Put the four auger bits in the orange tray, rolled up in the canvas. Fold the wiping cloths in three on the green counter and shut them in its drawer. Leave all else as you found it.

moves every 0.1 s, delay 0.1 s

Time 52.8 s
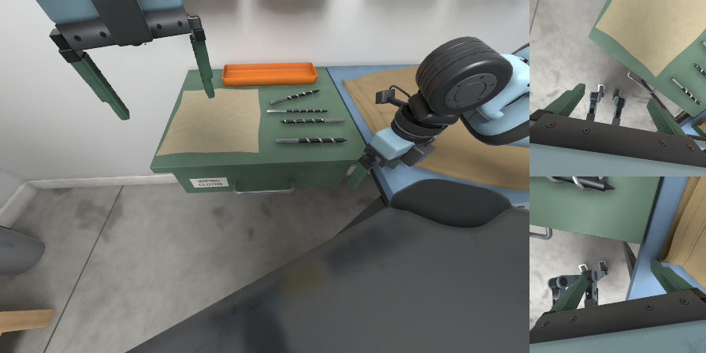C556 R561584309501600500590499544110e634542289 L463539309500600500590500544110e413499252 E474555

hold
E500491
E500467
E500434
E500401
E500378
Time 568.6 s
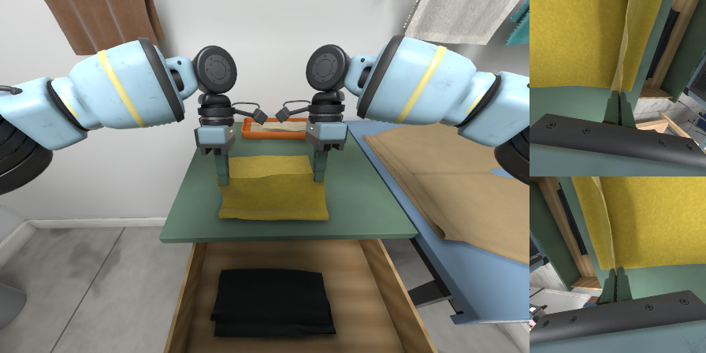C545 R531575322501592462500538592002e587527291 L475575318500592462501462408002e414529291 E500545

R500511505492500500500e487509505 L500511505493500500500
R500510505494500500500 L500511504494500501500
R500509503497500500500 L500510503496500500500
R500510502498500500500 L500510502498500500500
R500508502498500500500 L500508502498500500500
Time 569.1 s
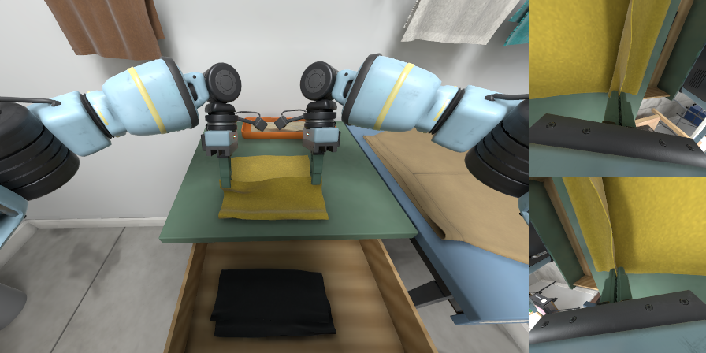C545 R532581325501588453500547588002e581532293 L475581321500588453501453412002e420534293 E500545

R500505501 L500505501
R500502500
hold
hold
R500492497503500500500 L500492497504500500500
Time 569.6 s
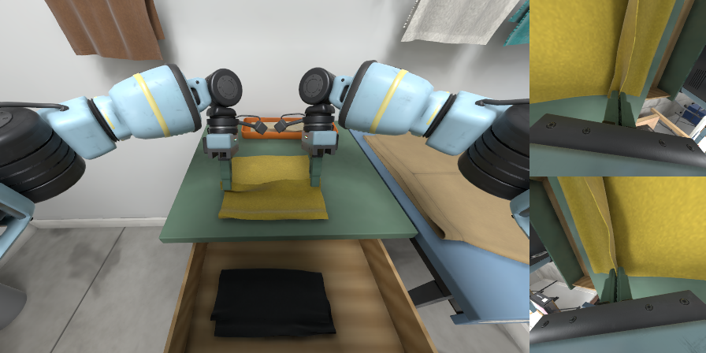C545 R532582325501588452500548588002e580533293 L475583321500587452501452413002e421535293 E500545

R499485494507500500500 L500484494507500500500
R499481491509500501500 L500481491509500500500
R500483491509500501500 L500483491509500500500
R500484491509500501500 L500484490509500499500
R500485490509500500500 L500484490509500499500e485484493
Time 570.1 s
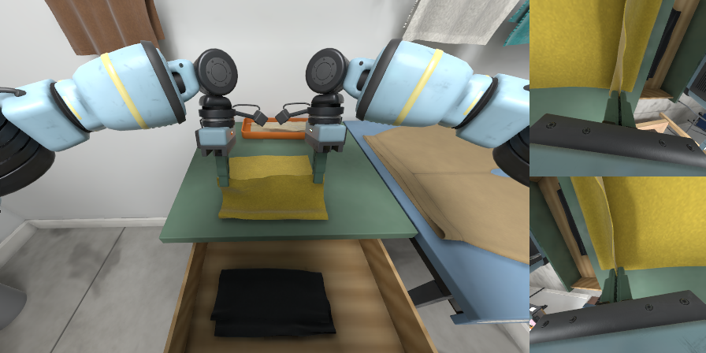C545 R531574321500594466499534594002e589526290 L475574317500594466501466406002e413528290 E500545

R500485488511500500500e515484491 L500485487510500500500
R500485487513500500500e517483489 L500485486512500500500
R500486486513500500500e518485488 L499486484513500500500
R499487486513500500500e515486489 L498486484513500500500
R500489486513500500500 L499489484513500500500
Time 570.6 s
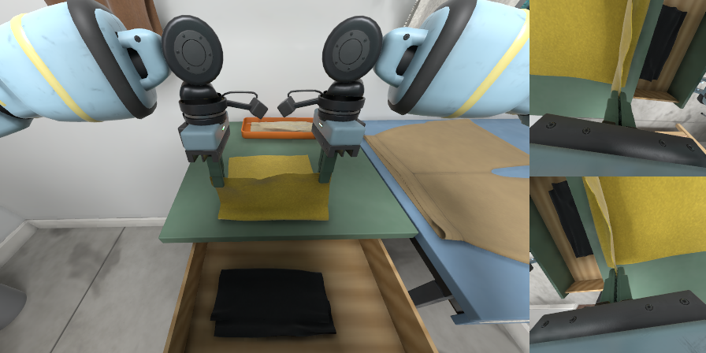C545 R531567314500599485499515599002e596520286 L475567310500599485501485401002e406521287 E500545

R500491486512500501500 L499491485513500500500
R500494486510500501500 L499494486511500500500
R500496487508500500500 L500496486508500500500
R500497488507500500500 L500497486506500500500
R500498488507500500500 L499497488507500500500
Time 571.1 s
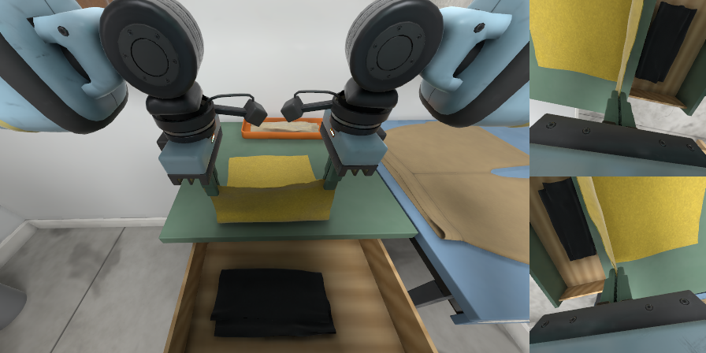C545 R531563307500600505499495600002e602515281 L475563302500600505501505400002e400516283 E500545

R500499490507500500500 L499498490507500500500
R500499494506500500500 L500499494506500500500
R500500500501500500500 L500500500500500500500
R500502505494500500500 L500502506494500500500
R500504511490500500500e494503505 L501504512491500500500
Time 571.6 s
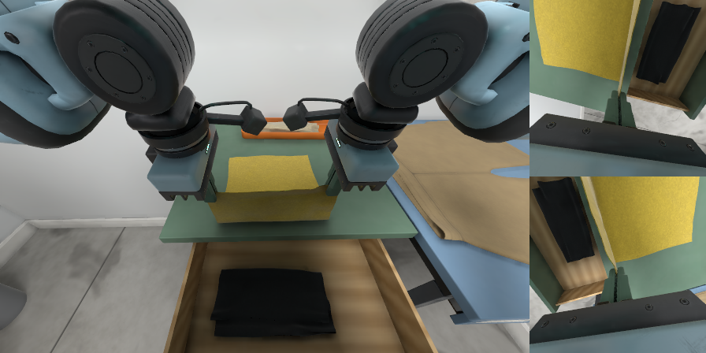C545 R531563304499599512499488599002e604514279 L475562299500599512501512401002e399514281 E500545

R500505515491500500500 L501505515491500500500
R500505515491500500500 L501505516491500500500e508506506
R501506515491500499500 L501505516491500500500e509505506
R501507515490500499500 L501507516490500500500e510508507
R500508514490500500500 L501508515490500500500e510509507
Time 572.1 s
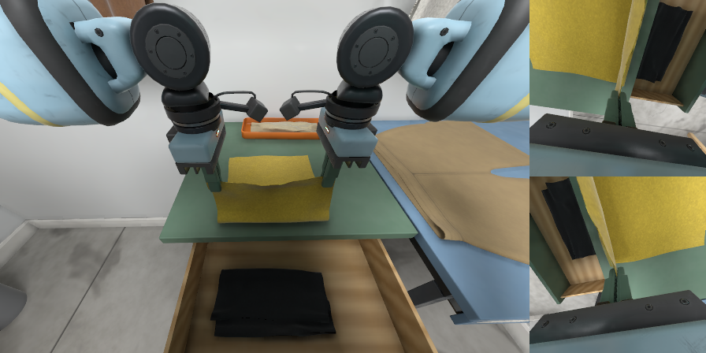C545 R531565312500600494499506600002e600516283 L475565307500600494501494400002e402518284 E500545

R500509513489500500500 L500509514490500500500
R500509513489500500500 L500510514489500500500
R499511512489500500500 L501511513489500500500
R499511512490500500500 L501511512489500500500
R500511510490500500500 L500511511491500500500
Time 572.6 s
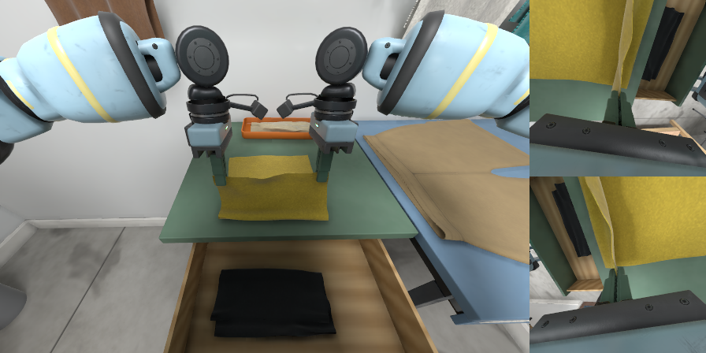C545 R531571319500596472499528596002e591523288 L475571315500596472501472404002e410525289 E500545

R500510509491500500500 L500511509492500500500
R500510508492500500500 L500511508492500500500
R500511507493500499500 L501511507492500500500
R500511507493500500500 L500511507493500501500
R500510506493500500500 L500511506493501501500
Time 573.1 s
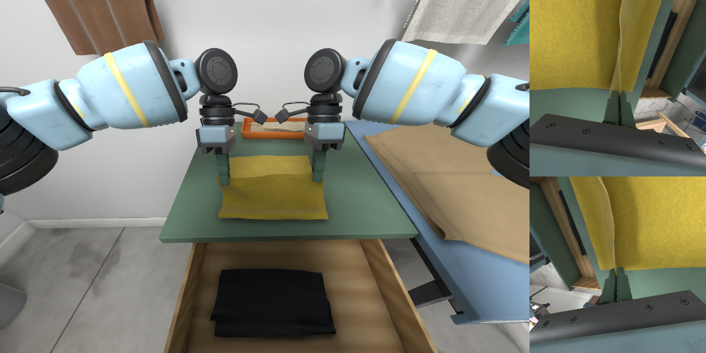C545 R531577323500591458499542591002e584529292 L476577319500591458501458409002e417531292 E500545

R500509505494500500500 L500510505494500500500
R499509504496500500500 L500510504
R499509503498500500500 L500509504498500500500
R500508502498500500500 L500508503498501500500
R500505502 L500506501498500500500
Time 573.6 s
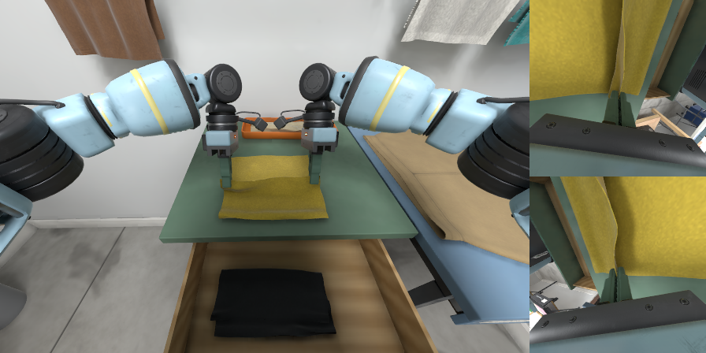C545 R531582326500588452499548588002e580533294 L476582321500588452500452412002e421535293 E500545

L500502500
hold
hold
hold
hold
L500500502
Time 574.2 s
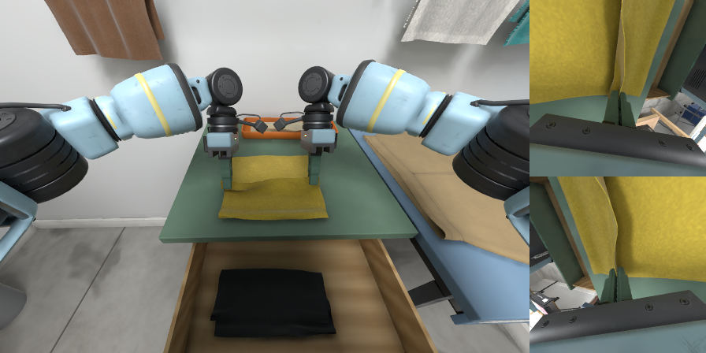C545 R531582326500587451499549587002e579533294 L476582321500587451501451413002e421535293 E500545

R501500501 L500499505
R501500502 L500499505e504497500
R500500503 L500500505e503496499
L500500505
R500500502500500499500 L500500505
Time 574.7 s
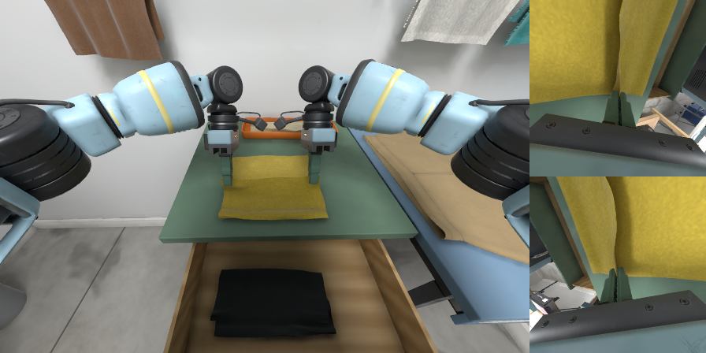C545 R531582327500587451499549587002e578533294 L476582324500587451500451413002e424534294 E500545

L500500503
hold
hold
R500500500500500500510 L500500500501500500510
R500501500500500501509 L500500500501500500509
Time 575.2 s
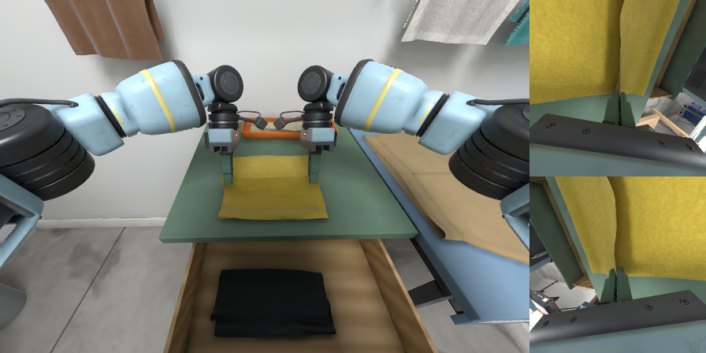C545 R531582327501587451500549587003e578533294 L476582325500588452501452412010e424534294 E500545

L500500500
R500500500e499495500 L500500500
R499497501 L500498501
R499494502 L500495502e503494500
R500492503 L500491503e504492500
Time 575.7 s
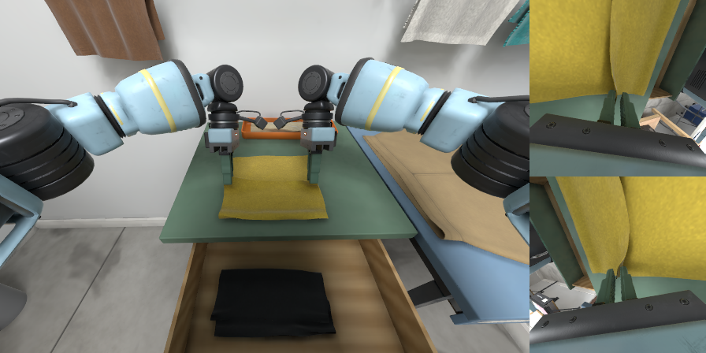C545 R531582328500587452499548587011e578532294 L476582325500588452501452412011e424534294 E500545

R501489505 L500488505e506491500
R500489506e491489500 L500488506e508491501
R500490508501500500504e490489500 L500491508500500500504e509492500
R500492511505500500500e495491500 L500493511505500500500
R500494515509500500504e499493499 L500494514509500500504
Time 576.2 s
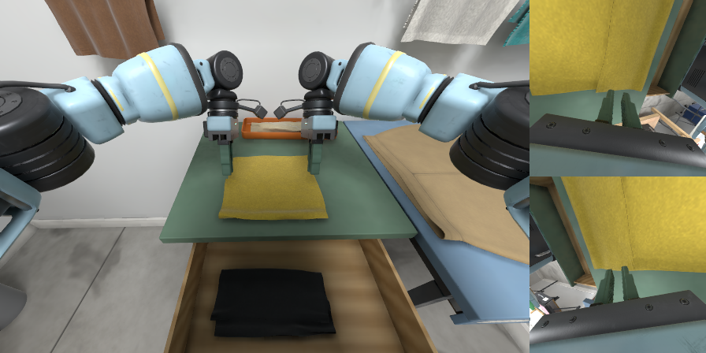C545 R531576332500589454499546589015e574527294 L476576329500589454501454411015e428528293 E500545

R500496519511500500500e498493499 L499494517511500500500
R499496522512500500503e496493499 L498495520512500500504
R500497524512500500500e496493499 L498497522512500500500
R500499523512500500500 L499498522512500500500
R500501521510500500500 L499500520511500500500
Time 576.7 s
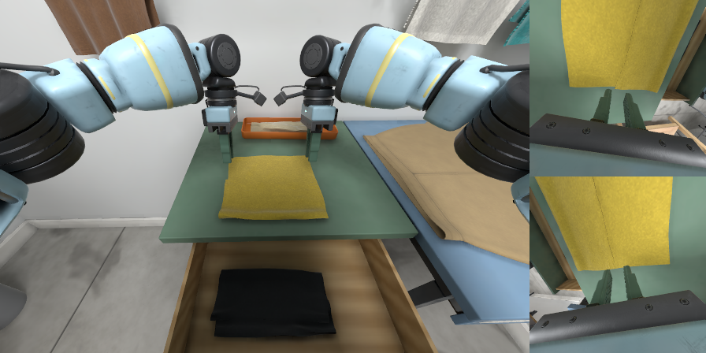C545 R532574343500597474499526597022e572524293 L475573340500597474501474403022e428525293 E500545

R500502519509500501503 L499502517509500500500
R500505519509500501500 L499505517508500500500
R500507518509500500500 L500507517508500500504
R500509517508500500500 L500509516508500500500
R500511517508500500503 L499511516509500500506
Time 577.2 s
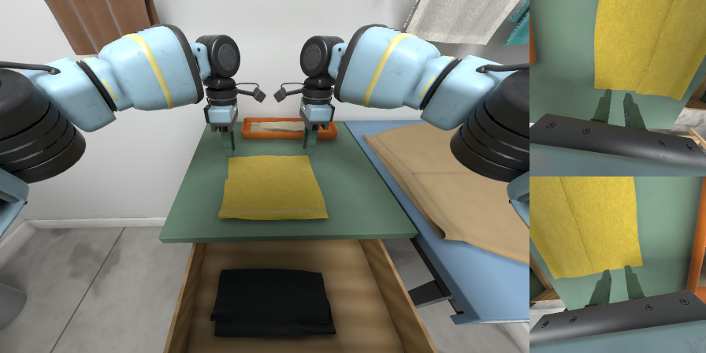C545 R532576353500599490499510599025e571525294 L474576349500599490500490401026e428525293 E500545

R500513516508500500500 L499513516509500500500
R500514514508500500500 L499513514508500500500
R500509509 L500509509
hold
hold
